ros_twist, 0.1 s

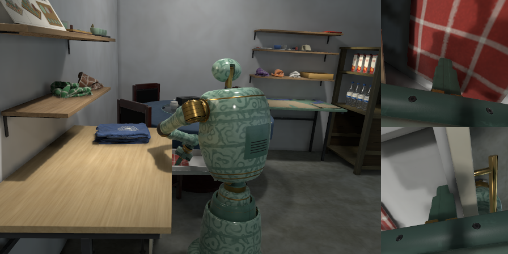R 481 -194 652, 2 2 -100, -56 -83 -3, 0. L 485 69 634, 28 41 -87, -47 -73 -50, 0. Base. Camera -1021 1105 1397, 77 -58 -26, -59 -80 5

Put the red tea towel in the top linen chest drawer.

right_twist: {linear: {x: -0.032, y: -0.046, z: 0.000}, angular: {x: 0.00, y: 0.00, z: 0.00}}
right_gripper: {position: 0.000}
left_twist: {linear: {x: 0.000, y: 0.000, z: 0.000}, angular: {x: 0.00, y: 0.00, z: 0.00}}
left_gripper: {position: 0.000}
cmd_vel: {linear: {x: 0.000, y: 0.000}, angular: {z: 0.00}}
